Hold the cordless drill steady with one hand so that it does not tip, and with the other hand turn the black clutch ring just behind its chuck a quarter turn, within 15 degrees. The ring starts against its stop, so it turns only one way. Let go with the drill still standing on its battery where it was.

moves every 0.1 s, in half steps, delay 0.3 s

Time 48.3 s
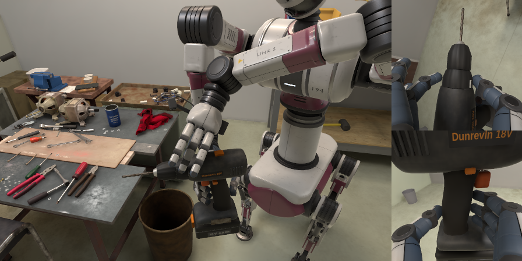C533 R513621369513511401401500487042t500469645i523532647m500529646r477532646e505535433 L492596366456566439490564577048t500534645i523421645m500468646r477421645e586528372

L505494507t500514500i500486490m500486500r500486490
L509486514i500490493r500490493
L517478520
R500492503 L522470527i500496497r500496497
R496492507499504504500 L523462534t500502500e513478506
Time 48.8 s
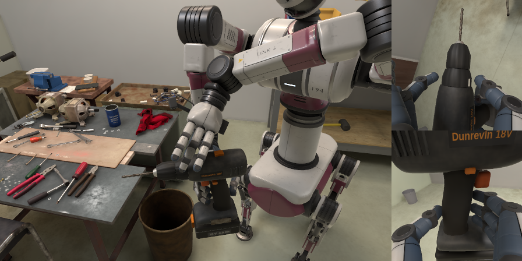C533 R513621369513511401401500487042t500469645i523532647m500529646r477532646e504535433 L493596366456566439490564577064t500541645i523403634m500459647r477403634e586528372

R489494512499510504500 L527458539
R482496521500518503500 L529458539
R473496527499524502500 L529458539
R467498532497528503500 L526460537e515476510
R461498535497532503500 L522466533e508494499
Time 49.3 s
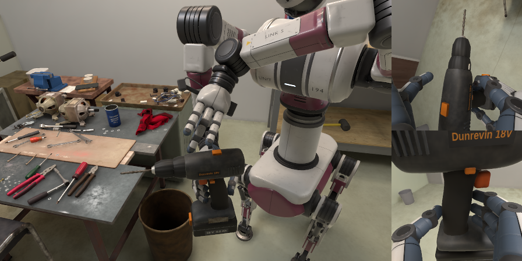C533 R511621371508511401400500492042t500469645i523532647m500529646r477532646e504535433 L498587374455566440490564577076t500548645i523398629m500454646r477398629e590522374

R461498538500534503500 L517476523e505502494
R461500538500536503500 L512484513e502504494
R460498537499536504500 Le501500498
R461498538499534504500
R460500537499534504500e485518502
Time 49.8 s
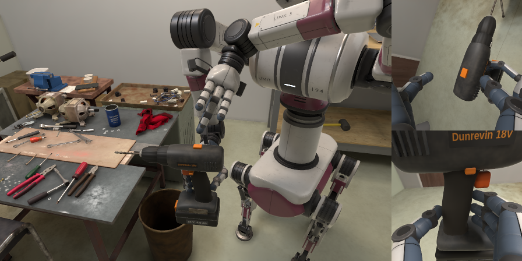C533 R501623380480512403402500521042t500469645i523532647m500529646r477532646e500538434 L504579382456566440490564577076t500548645i523398629m500454646r477398629e593518375

R458502535500536503500e485518502
R458500535500536503500e482516505
R461496535497534503500e483514507
R461498538500534503500e483516507
R461500535500536503500e483516507
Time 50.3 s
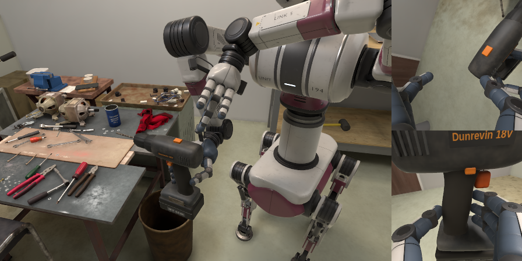C533 R489626389449512415414500551042t500469645i523532647m500529646r477532646e495543435 L504579382456566440490563577076t500548645i523398629m500454646r477398629e594518374

R458502535500536503500e482516508
R460498534500534503500e482514511
R458500535500534503500e479514511
R460502534502534504500e486512507
R458502532502536504500e504502495
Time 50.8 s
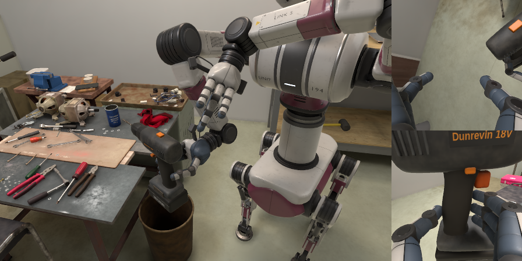C533 R477628399425511435435501576042t500469645i523532647m500529646r477532646e490548438 L504578382456566439490564577076t500548645i523398629m500454646r477398629e594518374

R460498534500536503500e520490486
R461500535502534501500e531488480
R460504534503534503500e531488480
R457502534503536503500e529490483
R457500534502536501500e511496494 L503496503
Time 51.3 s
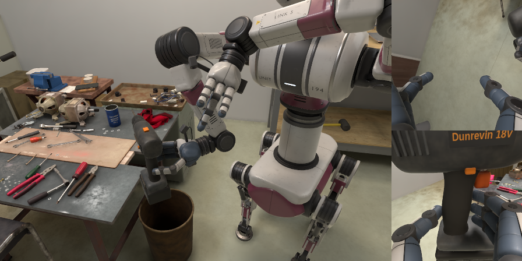C533 R465630409408511463463501593042t500469645i523532647m500529646r477532646e488550438 L505578383456566439490564576076t500548645i523398629m500454646r477398629e594518375

R457502534502536501500e503500497
R457504534503536500500e508502494
R458502532504534501500e497504500
R458500532503534503500e484510510
R457504534502536501500e477516514
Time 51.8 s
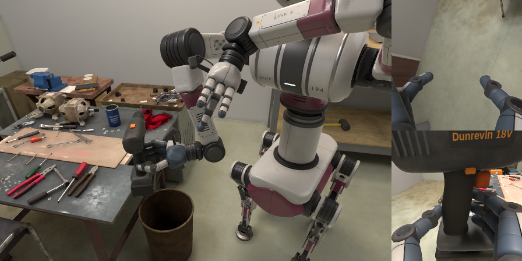C533 R453634418401511494495501600042t500469645i523532647m500529646r477532646e492550435 L504579382456566440490564577076t500548645i523398629m500454646r477398629e594518375

R457506531503534500500e477518514
R458506532503534500500e476520516
R458506532503534500500e477524514
R458506532503534500500e477526514
R458508532503534500500e477530514
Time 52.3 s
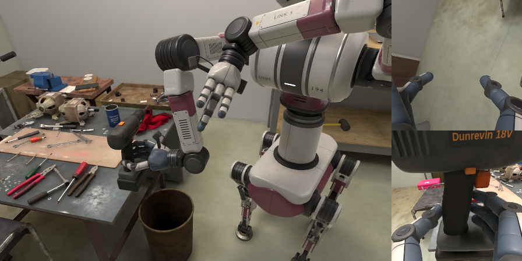C533 R441637428404511526527501596042t500469645i523532647m500529646r477532646e488554437 L504579382456566439490564577076t500548645i523398629m500454646r477398629e594518375

R457508531503534500500e480534514
R455508533503534500500e481538515
R457510531503534500500e482542514
R458514532501532498500e484548512
R460516531501526498500
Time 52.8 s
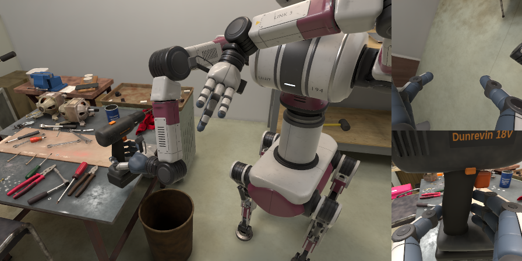C533 R429641437418511556556501583042t500469645i523532647m500529646r477532646e482563441 L504578382456566439490564577076t500548645i523398629m500454646r477398629e594518374

R461516529502520501500
R468522528
R473526522
R484520512
R495514506
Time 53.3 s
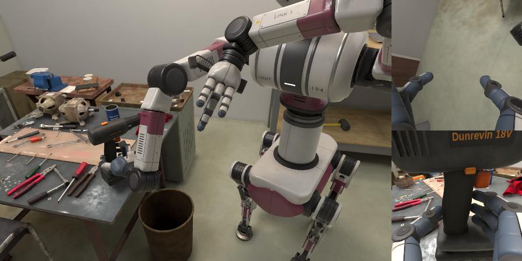C533 R418648446435511575575501566042t500469645i523532647m500529646r477532646e478576445 L504578383456566439490564576076t500548645i523398629m500454646r477398629e594518375

R502514501
R503516500
R501512498
R501504498
R503502500503500497500
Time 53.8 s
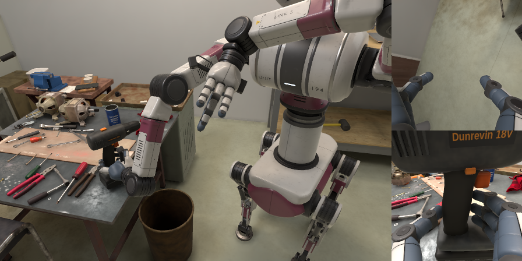C533 R415655449434511575575501566042t500469645i523532647m500529646r477532646e478584447 L504578383456566439490564577076t500548645i523398629m500454646r477398629e594518375

R503504500
hold
hold
R502506501500500497500t500519494i500490498m500490498r500489498
Rt500505499i500498500m500498500r500498500
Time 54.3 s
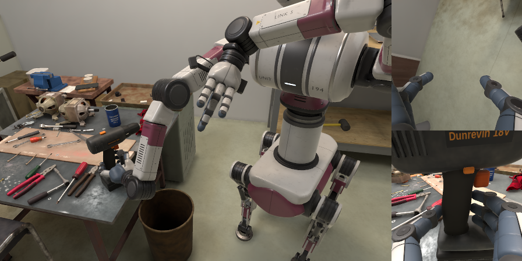C533 R415658448434511575575500566042t500469645i523531647m500529646r477532646e479589447 L505578383456566439490564577076t500548645i523398629m500454646r477398629e594518375

Rt500499500i500501500m500501500r500501500
Rt500498500i500502500m500503500r500503500
Rt500497500i500503500m500504500r500504500
Rt500497500i500504500m500504500r500504500
Ri500502500r500502500
Rr500499500
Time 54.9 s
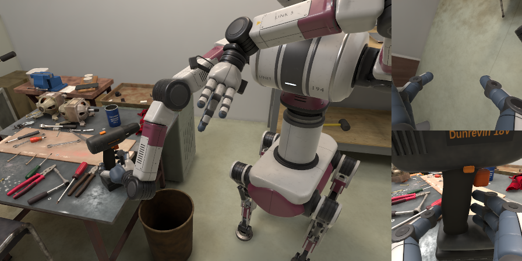C533 R415658448435511575575499566046t500467645i523533647m500531647r477534647e479589447 L505579382456566440490564577076t500548645i523398629m500454646r477398629e594518374

R501498498t500494500i500505500m500506500r500503500
R504498495t500486500i500513500m500514500r500511500
R508496491
R513494482
R520494475r500504500
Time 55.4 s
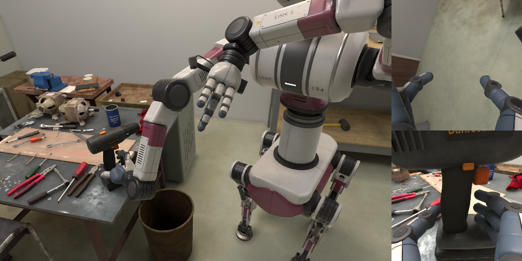C533 R415659448435511575575499566057t500462645i523538647m500537647r477538647e479589447 L505578383456566439490564577076t500548645i523398629m500454646r477398629e594518374

R526494470
R528494468
R529494467
R529494467
R528494468
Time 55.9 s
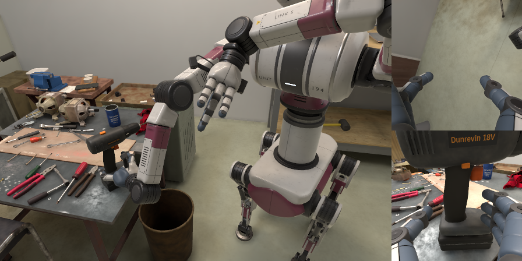C533 R420657443435512575575499566079t500451645i523548647m500548647r477548647e482589444 L505578383456566439490564577076t500548645i523398629m500454646r477398629e594518375

R524494473
R516496482
R511498488
hold
hold
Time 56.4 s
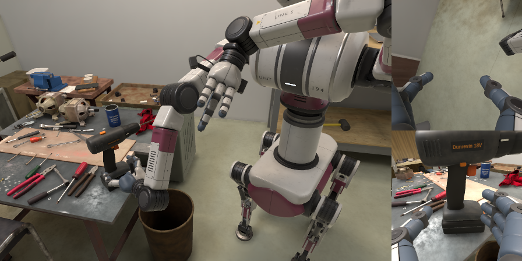C533 R427656435435512575575499566079t500450645i523548647m500548647r477548647e486590440 L505578383456566439490564577076t500548645i523398629m500454646r477398629e594518375

hold
hold
hold
hold
hold
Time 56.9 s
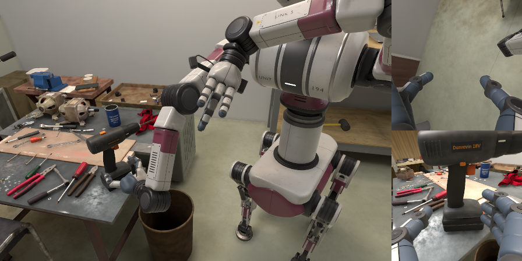C533 R428656434435512575575499566079t500450645i523548647m500548647r477548647e487590439 L505578383456566439490564577076t500548645i523398629m500454646r477398629e594518375

hold
hold
hold
hold
hold
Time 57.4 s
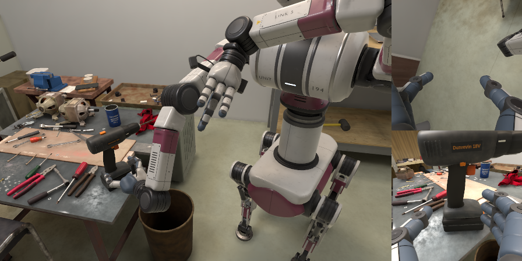C533 R428656434435511575575499566079t500450645i523548647m500548647r477548647e487590439 L505578383456566439490564577076t500548645i523398629m500454646r477398629e594518375

done
